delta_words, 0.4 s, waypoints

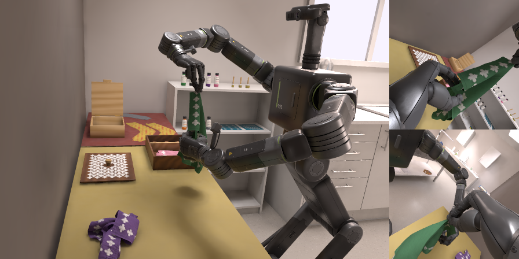R 27 178 1141, 23 94 -25, 63 -34 -69, 0, tips 13 43 124, 22 48 125, 7 53 127, -10 43 56, -22 42 51. L 29 336 1065, 17 0 99, 98 -3 -17, 23, tips 15 -28 124, 23 -65 125, 6 -65 125, -10 -40 66, -22 -39 60. Base. Camera 587, 2 28 96, 100 -7 0

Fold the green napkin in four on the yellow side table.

R right 0 tipaway 0t504518493i498492497m499489494r499499500l500500500 L right 0 close 13t500495500i500508500m500508500r500500499l500499499 B500500500
